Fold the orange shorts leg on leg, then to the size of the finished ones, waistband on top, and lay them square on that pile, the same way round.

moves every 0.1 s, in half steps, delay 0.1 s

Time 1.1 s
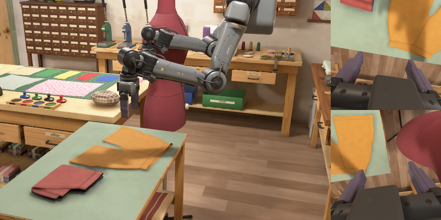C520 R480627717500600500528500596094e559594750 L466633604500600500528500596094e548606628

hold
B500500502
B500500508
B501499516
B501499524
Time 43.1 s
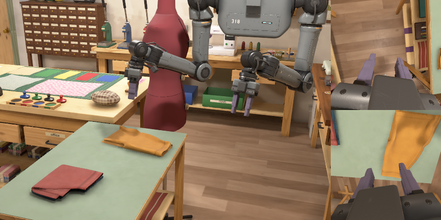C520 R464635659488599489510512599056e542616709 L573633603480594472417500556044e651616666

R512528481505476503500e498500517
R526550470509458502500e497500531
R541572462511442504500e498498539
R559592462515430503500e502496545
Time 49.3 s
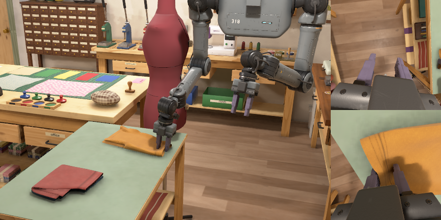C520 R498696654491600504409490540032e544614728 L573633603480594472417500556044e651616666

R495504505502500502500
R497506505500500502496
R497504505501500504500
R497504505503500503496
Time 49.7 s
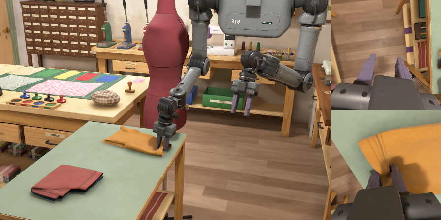C520 R497696655489599505409488540024e542614729 L573633603480594472417500556044e651616666

R495504505503500503500
R497504503503500505495
R497504503504500507500
R497506503504500507496
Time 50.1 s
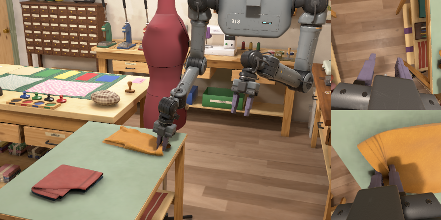C520 R496696655485599507410483540016e537613730 L573633603480594472417500556044e651616666

R495504505503500505500
R495504505503500503495
R495504505
R495504505500500500493
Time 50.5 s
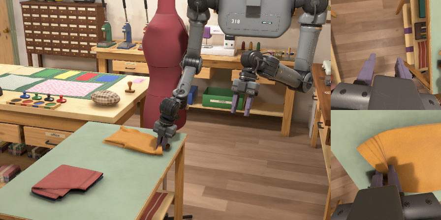C520 R495696655481598509410479539013e534613731 L573633603480594472417500556044e651616666

R495502505
R497502505500500500494
R497504503500500500494
R497504503500500500494
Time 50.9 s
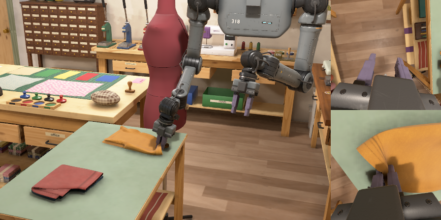C520 R494696656481598508410479539012e534613731 L573633603480594472417500556044e651616666

hold
hold
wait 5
R498494502500500498500
R497488503499500496500
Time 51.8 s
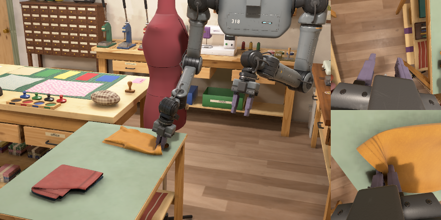C520 R494695656482598508410480539012e535613731 L573633603480594472417500556044e651616666

R497482503499502494500
R496476501497502495500
R495472503497500497500
R493470504499500496500
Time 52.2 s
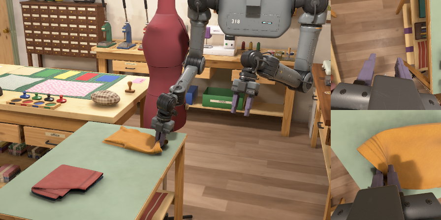C520 R493690657486599506410484540012e538613732 L573633603480594472417500556044e651616666

R491468504499500494500
R491466504499500494500
R489466506497500497500
R485466507497500497500
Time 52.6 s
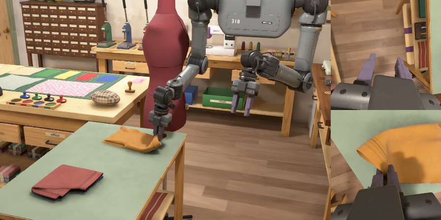C520 R490682658489599504409488540012e542613732 L573633603480594472417500556044e651616666

R481466508499500494500
R479464507499500494500
R477464509497500497500
R476466511499502496500
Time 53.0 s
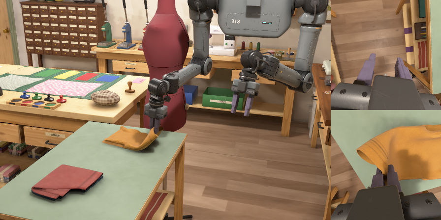C520 R486674660493600503409493541012e546614729 L573633603480594472417500556044e651616666

R472468512499502494500
R468466511497500495500
R468470515499500496500
R467472517499500496500
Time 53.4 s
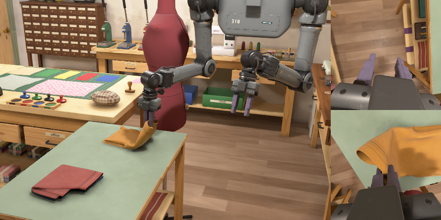C520 R480668663497600501409497541012e548615723 L573633603480594472417500556044e651616666

R463472518497500497500
R465474516497500495500
R461478517499500494500
R459482519499502496500
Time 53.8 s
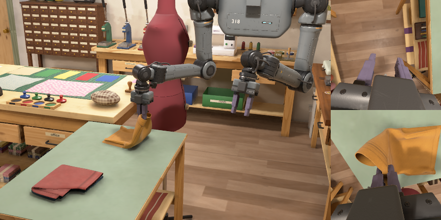C520 R470662667501600499409502541011e547616715 L573633603480594472417500556044e651616666

R459484519499502496500
R459488519499500496500
R459492519499500496500
R459494519499500494500
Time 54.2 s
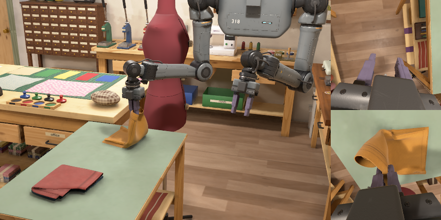C520 R462659671504600498409505541011e542616709 L573633603480594472417500556044e651616666

R463498518499500494500
R463502516497500497500
R465508518497500497500
R463510516499502496500
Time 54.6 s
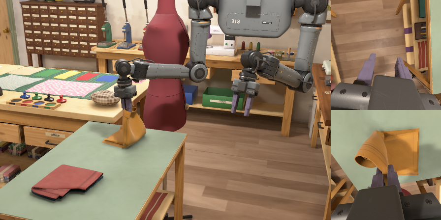C520 R454660675509600496409509541011e535616704 L573633603480594472417500556044e651616666

R459514519499502496500
R459516519497500497500
R463520516497500497500
R465522516499500496500
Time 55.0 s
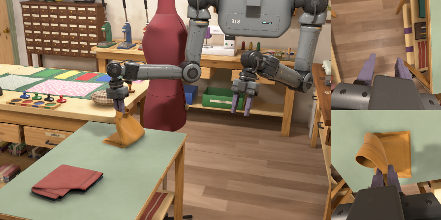C520 R445664679512599494410513542011e527615701 L573633603480594472417500556044e651616666

R465524516499500496500
R467526517497500497500
R470528515497500497500
R472528514499500494500
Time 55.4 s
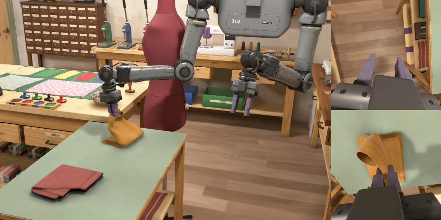C520 R438670683516598493410517541011e519613699 L573633603480594472417500556044e651616666

R474528512499502494500
R477528509497502497500
R481530508497500497500
R483528508499500496500
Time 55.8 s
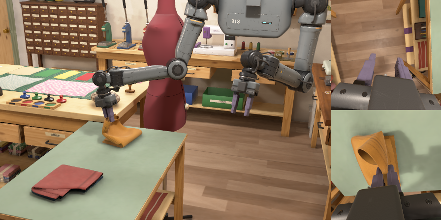C520 R433678685520597491412522541011e511610698 L573633603480594472417500556044e651616666

R485526507499500496500
R487526507497500497500
R491526504497500497500
R493524504499500496500
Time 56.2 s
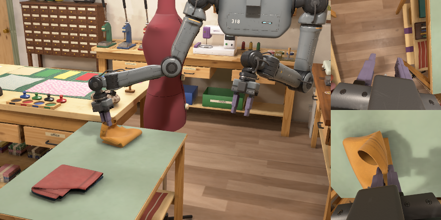C520 R430683686523597489412525541011e505608698 L573633603480594472417500556044e651616666

R495520503499500496500
R497518503497502495500
R498514500497502495500
R500510500497500497500
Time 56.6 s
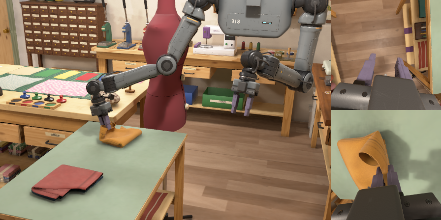C520 R429687687527595487414530541011e500606698 L573633603480594472417500556044e651616666

R500506500
hold
hold
R497500503
R495500503
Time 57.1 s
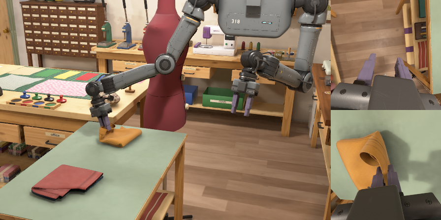C520 R429688687527595487414530541011e499605699 L573633603480594472417500556044e651616666

R491500504
R491500504
R491500504
R493500504500500500513
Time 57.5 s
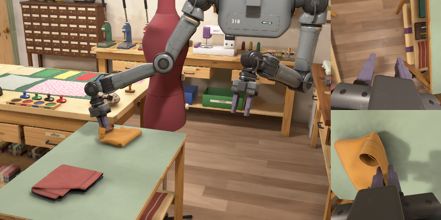C520 R427688688528595487414531541011e497604699 L573633603480594472417500556044e651616666

hold
hold
hold
hold
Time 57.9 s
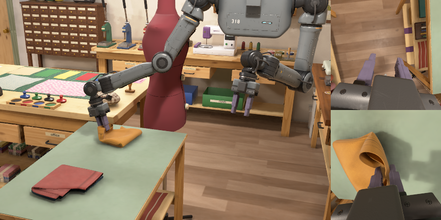C520 R427688688528595487414531541024e496603699 L573633603480594472417500556044e651616666

hold
R500500500500500500509
R496500501
R495500503502500502509
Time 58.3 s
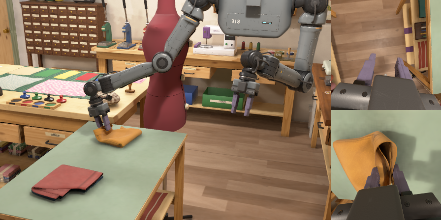C520 R427688688528595487414531541033e496603699 L573633603480594472417500556044e651616666

R491498504503500505500
R487500507503500505509
R483500508504500507500
R479498509504500509509
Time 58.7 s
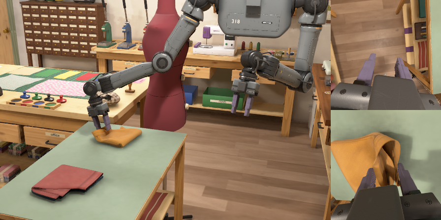C520 R424688689524596489413527541051e496603700 L573633603480594472417500556044e651616666

R482500510504500509500
R480498511505500511509
R478498511505500511500
R481500508504500509500
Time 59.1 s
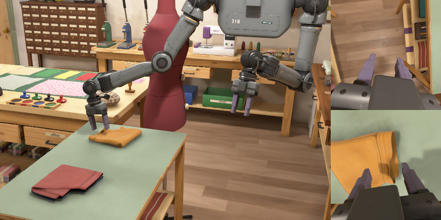C520 R420687691516598492411518542069e496603701 L573633603480594472417500556044e651616666

R481500508504500507500
R485500507503500505500
R489500505503500505500
R495498503
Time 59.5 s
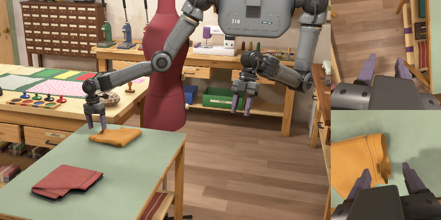C520 R416687693511599495410512542069e495603702 L573633603480594472417500556044e651616666

R498488502500500502500
R498476502
R498466500
R494460501
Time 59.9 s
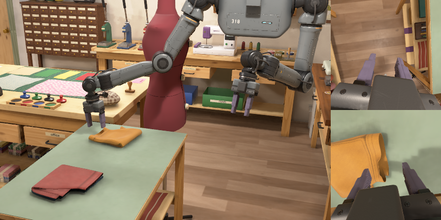C520 R415682694510599496410511542069e497604702 L573633603480594472417500556044e651616666

R494462501
R496470501
R500484500
hold
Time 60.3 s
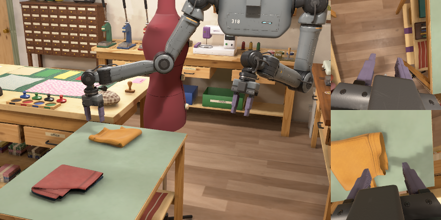C520 R414676694510599496410511542069e498605703 L573633603480594472417500556044e651616666

hold
hold
R503500497500500500488
R509502496500500502500
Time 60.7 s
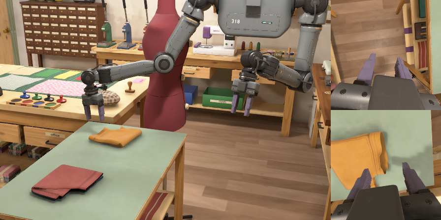C520 R415676694510599496410511542069e498605702 L573633603480594472417500556044e651616666

R521504493
R529504492503500503500
R536506488503500505500
R542508485503500505500
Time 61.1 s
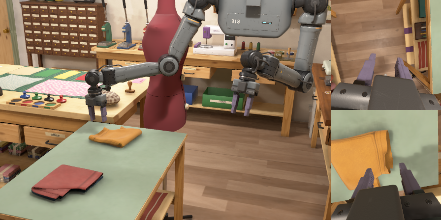C520 R421677692507600497410507543057e506609703 L573633603480594472417500556044e651616666

R548508483503500505500
R551508483503500505500
R557510481501500506500
R559510479502500508500
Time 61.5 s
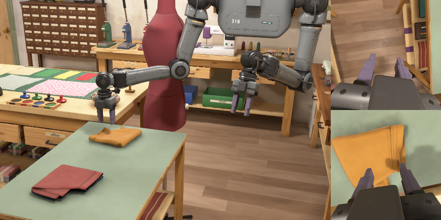C520 R432678688502600499410502543057e520614704 L573633603481594472417500556044e651616666

R559510479504500507500
R557508479503500505500
R555508482503500505500
R553508482504500507500
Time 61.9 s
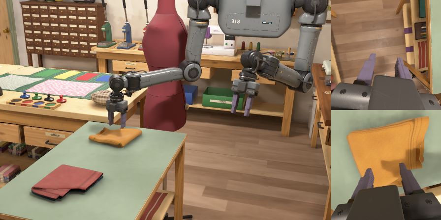C520 R447681682496600503410495543057e533616709 L573633603481594472417500556044e651616666

R550508483503500505500
R544508484501500504500
R536506488501502504500
R530504489501502504500
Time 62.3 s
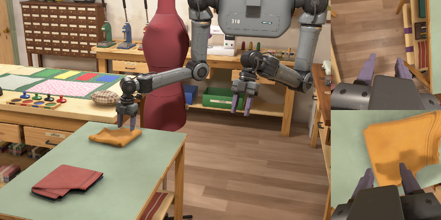C520 R455682680492600504410491543057e541616715 L573633603481594472417500556044e651616666

R521502493501500504500
R513502495
R508502498
hold
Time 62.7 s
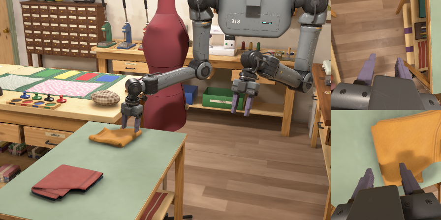C520 R459682678490599504410489543057e543616717 L573633603480594472417500556044e651616666

hold
hold
R500502498
R498506498
R498510500
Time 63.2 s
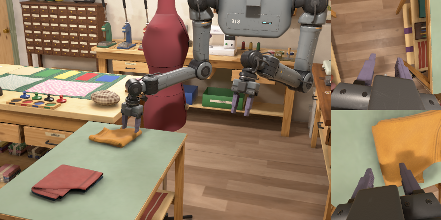C520 R458683678491599504410490543057e543616717 L573633603480594472417500556044e651616666

R498514500
R500518500
R498520500
R498524500502500500500e495500489
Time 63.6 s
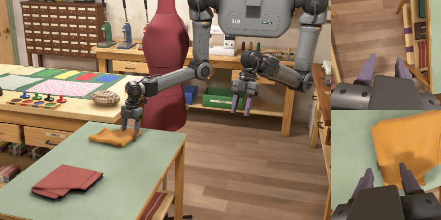C520 R458687678491599504410490543057e543616716 L573633603480594472417500556044e651616666

R498524500
R500522498
R498520500
R498518500
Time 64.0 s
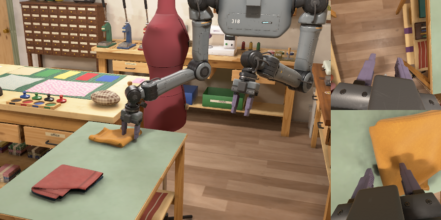C520 R458692678491599505410490543057e542616714 L573633603480594472417500556044e651615666

R498516500
R500512500
R500508500
hold
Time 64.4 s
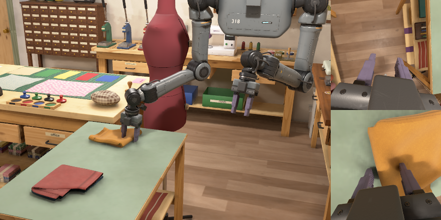C520 R458695678491599505410489543057e541616713 L573633603480594472417500556044e651615666

hold
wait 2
R500502500
R500504500
hold
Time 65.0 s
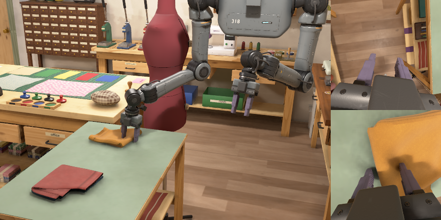C520 R457695678491599505410489543057e541616713 L573633603480594472417500556044e651615666

R498502500
hold
R500502500
hold
R500504500
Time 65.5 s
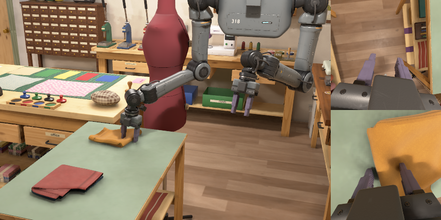C520 R457695678491599505410489543057e541616713 L573633603480594472417500556044e651615666

hold
hold
R500502500
R500504500
hold
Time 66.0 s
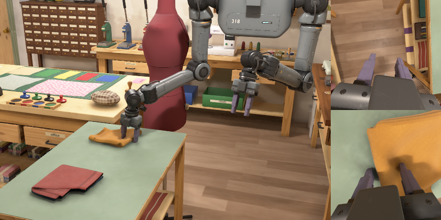C520 R457696678491599505410489543057e541616713 L573633603480594472417500556044e651615666

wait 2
R500502502500500500496
hold
R500504500500500498494
R498504500
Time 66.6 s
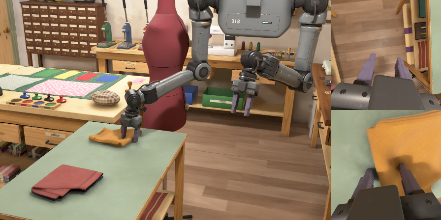C520 R457696678490599505410489543057e541616712 L573633603480594472417500556044e651615666

R497502503
R498502502500500500494
R497502503
R498504502500500498497
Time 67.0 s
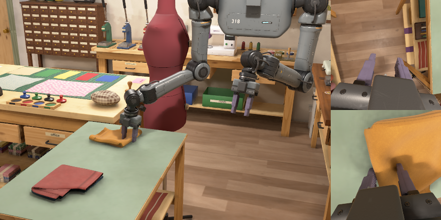C520 R456696679490599505411489543045e540616713 L573633603480594472417500556044e651615666

R497504503500500498494
R497504503
R498504502500500500495
R497504503
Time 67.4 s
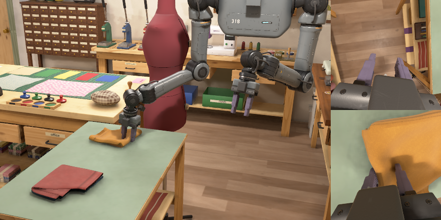C520 R455696679491599505411489543035e539616712 L573633603480594472417500556044e651615666

R498504502500500500495
R497502503
R498504502500500498496
R497504503
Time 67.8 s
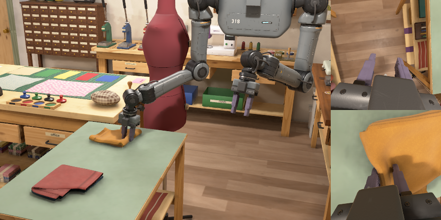C520 R455696679490599505411489543027e539616712 L573633603480594472417500556044e651615666

R497504503500500500495
R497504505
R495504505500500500494
R495504505
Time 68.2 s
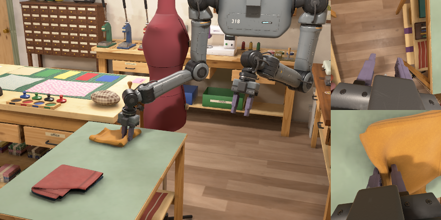C520 R454696680490599505410489543019e539616712 L573633603480594472417500556044e651615666

R495506505500500500495
R497504505
R497504505500500500494
hold
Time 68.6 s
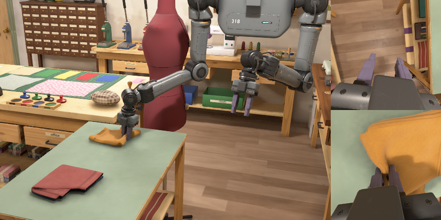C520 R453695680490599505410489543014e538616712 L573633603480594472417500556044e651615666

R498506502502500498495
hold
R498506502500500500500
R501504504
